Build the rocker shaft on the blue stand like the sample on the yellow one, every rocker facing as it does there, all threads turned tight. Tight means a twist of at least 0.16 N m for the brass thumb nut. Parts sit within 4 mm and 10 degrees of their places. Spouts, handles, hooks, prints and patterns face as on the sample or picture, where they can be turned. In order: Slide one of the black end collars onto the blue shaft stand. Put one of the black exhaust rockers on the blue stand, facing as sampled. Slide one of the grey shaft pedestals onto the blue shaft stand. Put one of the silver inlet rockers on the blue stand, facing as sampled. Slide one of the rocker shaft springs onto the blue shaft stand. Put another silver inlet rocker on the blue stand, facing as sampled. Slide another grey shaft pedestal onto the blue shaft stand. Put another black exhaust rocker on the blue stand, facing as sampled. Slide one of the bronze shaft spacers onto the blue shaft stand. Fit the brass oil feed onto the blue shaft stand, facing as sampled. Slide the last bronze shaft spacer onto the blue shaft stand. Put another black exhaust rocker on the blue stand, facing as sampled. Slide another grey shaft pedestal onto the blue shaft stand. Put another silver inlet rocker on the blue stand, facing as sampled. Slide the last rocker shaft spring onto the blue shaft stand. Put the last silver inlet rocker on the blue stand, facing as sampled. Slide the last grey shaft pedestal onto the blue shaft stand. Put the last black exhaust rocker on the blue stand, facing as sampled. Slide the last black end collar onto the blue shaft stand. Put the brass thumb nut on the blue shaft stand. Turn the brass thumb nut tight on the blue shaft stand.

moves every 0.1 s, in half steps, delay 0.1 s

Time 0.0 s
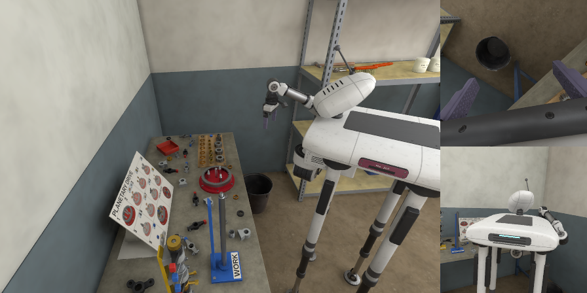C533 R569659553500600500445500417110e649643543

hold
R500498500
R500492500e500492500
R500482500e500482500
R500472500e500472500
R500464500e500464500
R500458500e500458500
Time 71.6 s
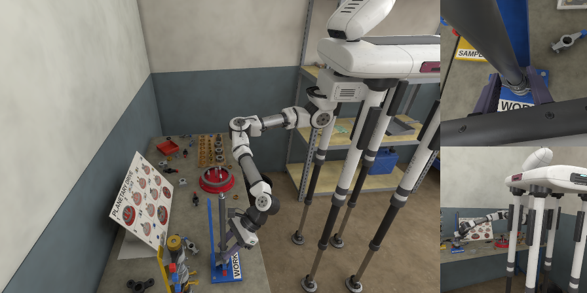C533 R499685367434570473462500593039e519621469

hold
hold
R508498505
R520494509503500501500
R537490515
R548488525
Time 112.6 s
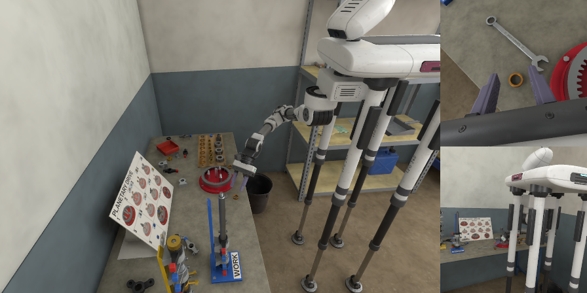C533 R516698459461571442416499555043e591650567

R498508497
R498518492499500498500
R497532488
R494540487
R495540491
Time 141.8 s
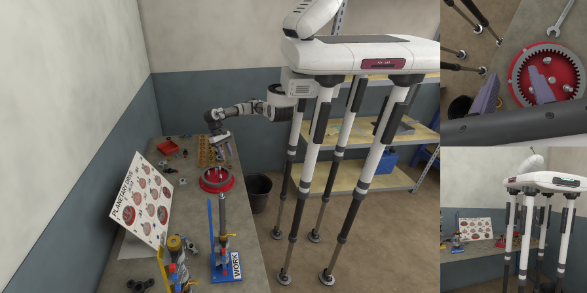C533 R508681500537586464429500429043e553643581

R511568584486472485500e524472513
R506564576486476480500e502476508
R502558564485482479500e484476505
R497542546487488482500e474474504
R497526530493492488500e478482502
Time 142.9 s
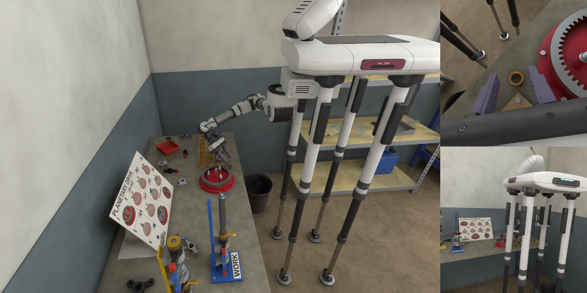C533 R509698520559571462446501416043e552636584

R512530493
R514538492
R511538496
R505532497
R502524499
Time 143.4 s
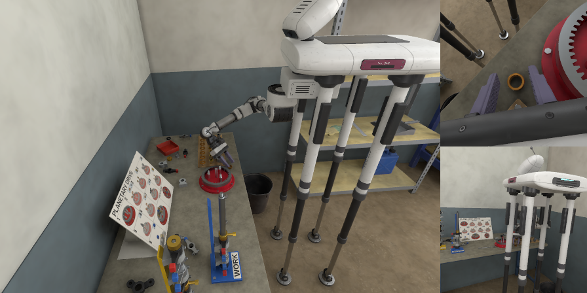C533 R512707519560571462446501416043e554641583

R500516500
hold
hold
R500500500498500501473
hold
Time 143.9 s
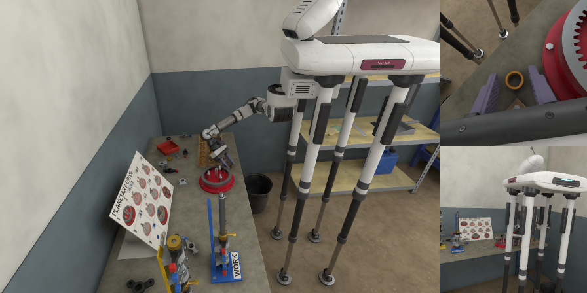C533 R512710519559571462446501416043e553641582

R500500500500500500500
hold
hold
hold
hold
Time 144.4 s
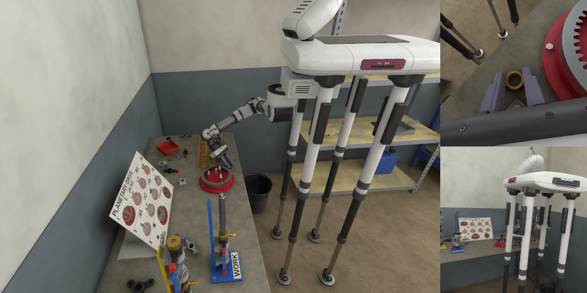C533 R512710519559571462445501416026e554642582

hold
R500490500
R499478498
R500460496
R497444490500504500500
R492428472500508500500
R489420451501514502500
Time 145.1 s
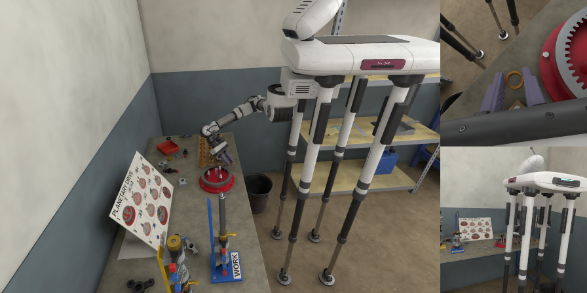C533 R512702518559571462445501417026e554638583

R485420429501520502500
R482424415501524502500
R479430407501524502500
R477436404501526502500
R476440402501528502500
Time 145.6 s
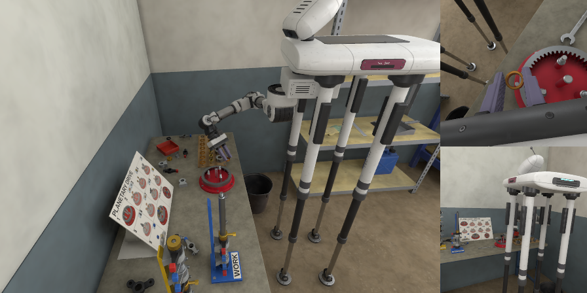C533 R507680497549573453430501429026e546632583

R477444400501528502500
R476446398501528502500
R476446398501530502500
R476446398502530503500
R476446398502528503500
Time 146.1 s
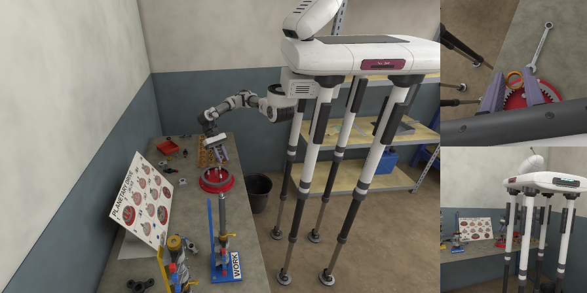C533 R502667473536575445415501447026e533628579

R477448397501530502500
R480446397500530500500
R483446398501532502500e424448448
R487444398501532502500
R492444397498534501500
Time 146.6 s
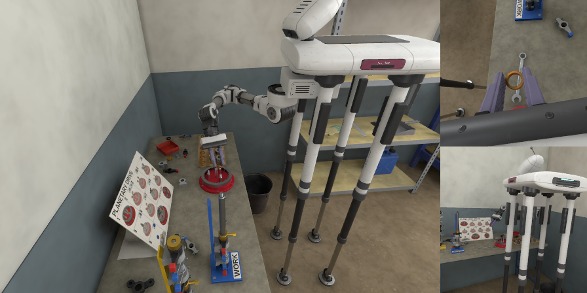C533 R497653446519577439404501471026e512615568

R495444398498534501500
R497442399498534501500
R500442400497536502500
R506442401496538500500
R510442401496538500500e468420396
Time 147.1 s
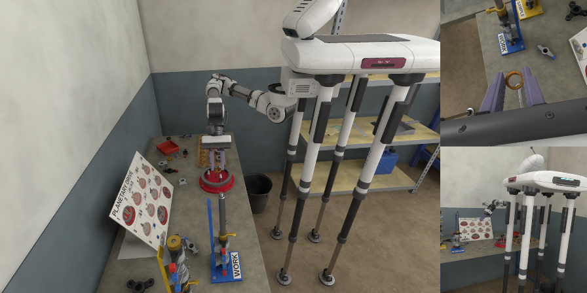C533 R496638420499577436400500501026e496593548

R513442401496536500500e460464387
R517442404494538501500e458486380
R518442405495540503500e460494368
R520442406495540503500e468500358
R521444410495536503500e480504358
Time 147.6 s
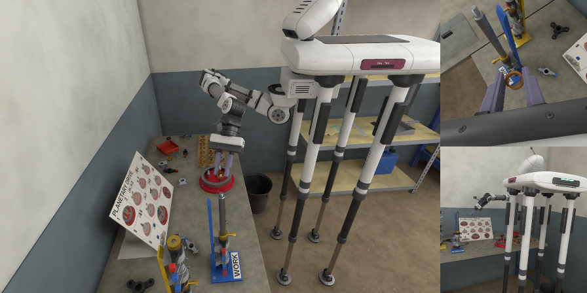C533 R500623394476574437406499534026e486582518

R519450419495534503500e494496370
R515462440497526502500e507486403
R511476461497516502500e507494438
R504488484498508501500e502504468
R500496496
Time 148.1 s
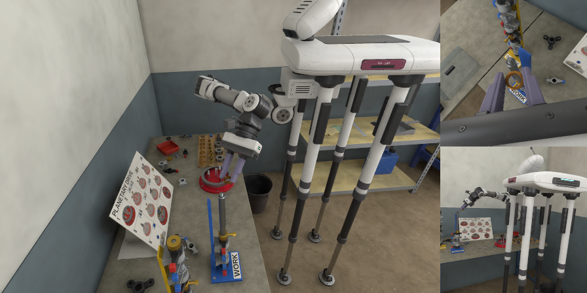C533 R504612376459571443418499557026e485581489

hold
hold
R494502490
R484504477
R476510463
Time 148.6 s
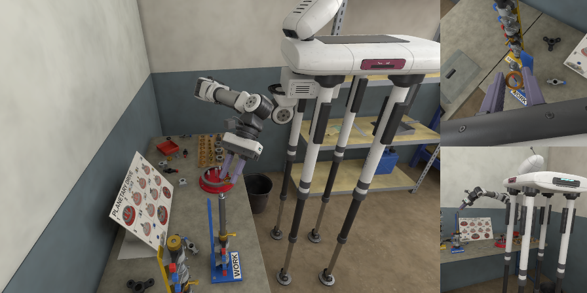C533 R504611374458571443419499558026e485581487

R473516460
R482522471
R493524488
R499526498
R499528503
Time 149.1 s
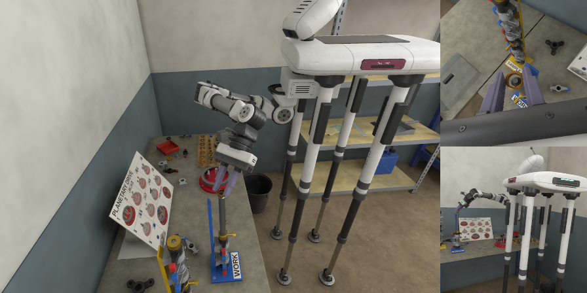C533 R499616367458571443419499558026e485584482

R500540500
R500556500
R502578499
R500594500
R500600500
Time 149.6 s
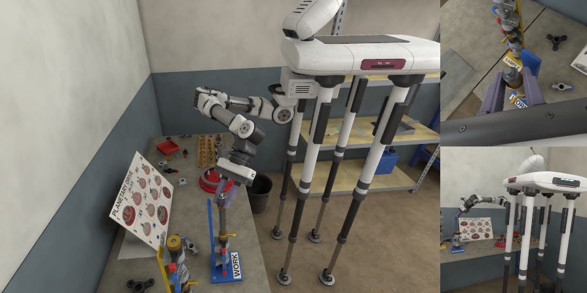C533 R499631367458571443419499558026e483590482

R500594500
R501584502
R501572502
R500558500
R500546500
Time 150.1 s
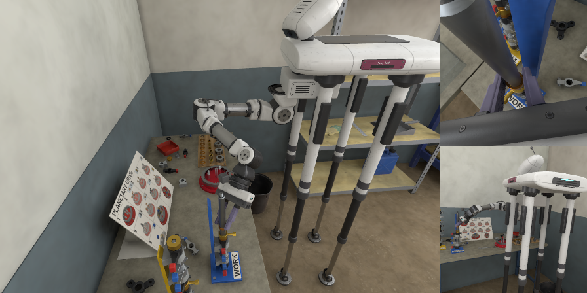C533 R499653367458571443419499558026e481602481

R500530500
R500518500500500500510
R500508500500500500507
hold
hold
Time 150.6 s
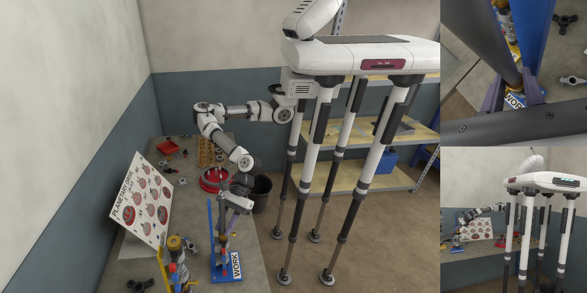C533 R499659367458571443419499558026e480607480

hold
hold
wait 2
R505498509
R513494518
R522490533
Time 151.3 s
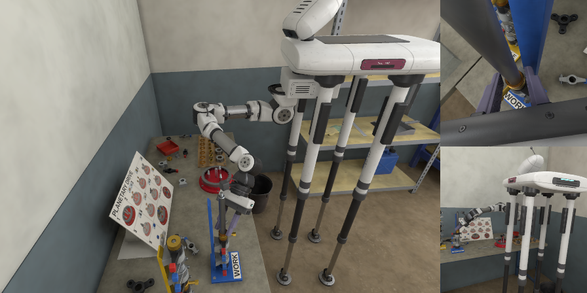C533 R500659368458571443419499558033e480607480

R526488547e495484531
R515490571502496499500e494484560
R494494590502494499513e492486598
R472500601503494498500e495492624
R456504601503492498500e507490636
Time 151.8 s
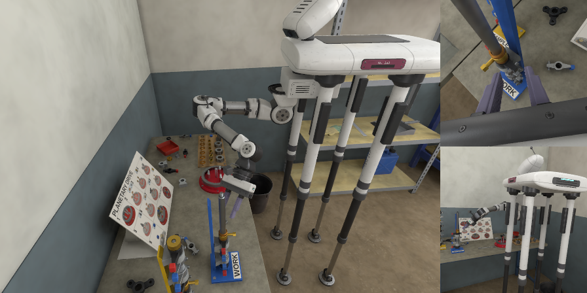C533 R502657386460571442417499556033e479604493

R445506599503492498500e519488640
R442506598503492498500
R440508597505492497500
R437508594505490497500
R435508593503490498500e559476614
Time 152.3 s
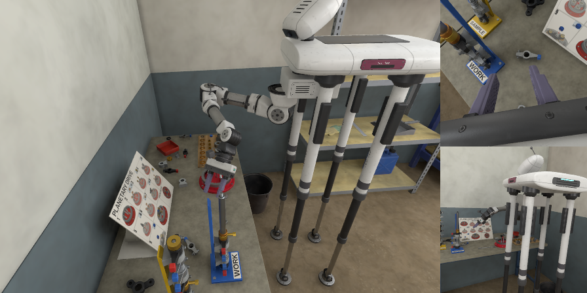C533 R488658411466574442413499550046e485601529

R436508595503492498500e565468603
R437508597503492498500e567468588
R438510595503492498500e566468575
R438512595503492498500
R444516597502490499500
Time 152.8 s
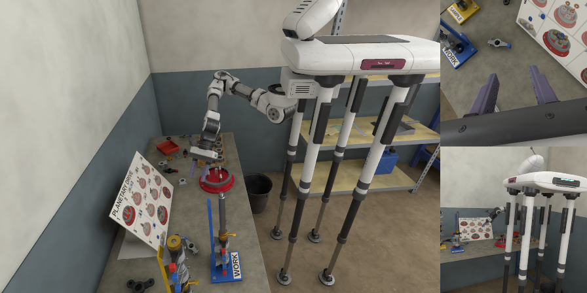C533 R470661439473577442409500542046e505593558

R448518599502490499500
R452520602503492501500
R454522602503492501500
R457524603500492500500
R463526604500490500500
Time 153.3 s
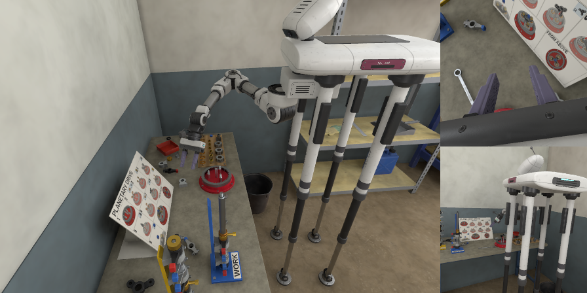C533 R458666463478578441407500536046e517597570

R467528604500490500500
R471530604498492501500
R474534604498492501500
R478536607498492501500
R481536607498492501500
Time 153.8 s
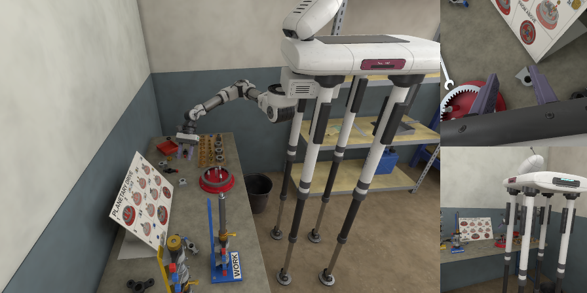C533 R450674490482577438404501528046e531613580

R482538606498494501500
R484538605498494501500
R484538605497494502500
R482538606497492502500
R484538605498492501500
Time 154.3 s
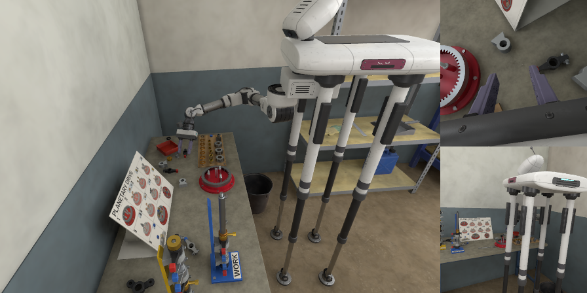C533 R446684518485574435403501522046e540626583

R484538605498494501500
R484538605498494501500
R483538604497492499500
R483536599497492499500
R485534591498494501500
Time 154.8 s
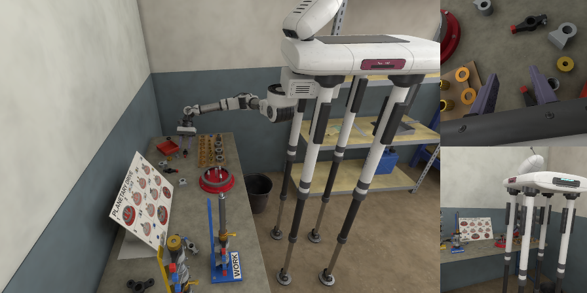C533 R441693545490572431401501515046e537634580

R488526570498496501500
R493518546
R496508521
hold
hold
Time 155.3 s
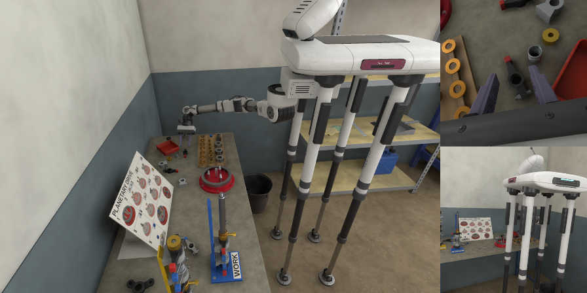C533 R439698559492571430401501513046e529636576

hold
R498508497
R499518491
R499532487
R500540488
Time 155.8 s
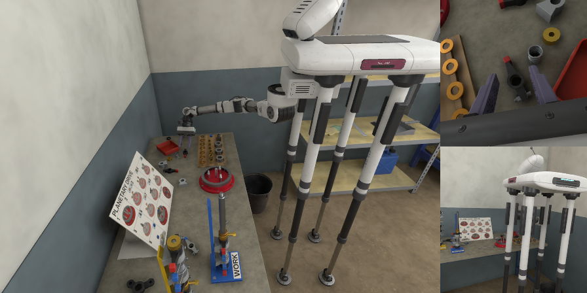C533 R439702557492571430401501513046e529638575

R500540493
R501534497
R500522500
R500514500
hold
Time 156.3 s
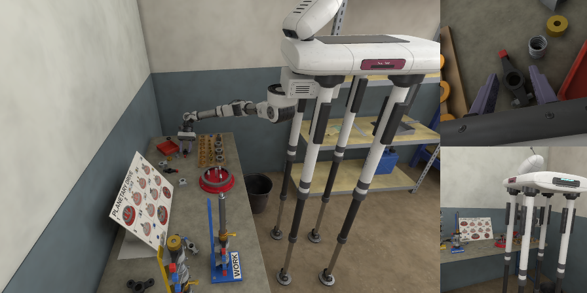C533 R439709556492571430401501513046e528642573

R500504500
R500500500500500500473
hold
hold
R500500500
hold
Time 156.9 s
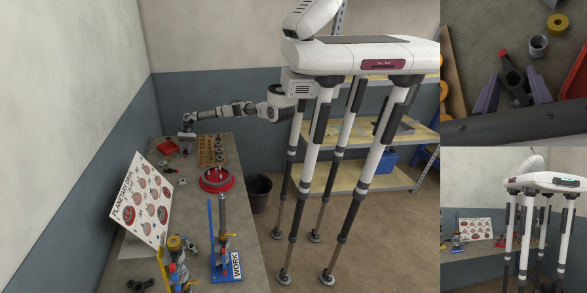C533 R439709556492571430401501513029e528642573

hold
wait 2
R500492500
R499480498501500502500
R501462495
R507448484
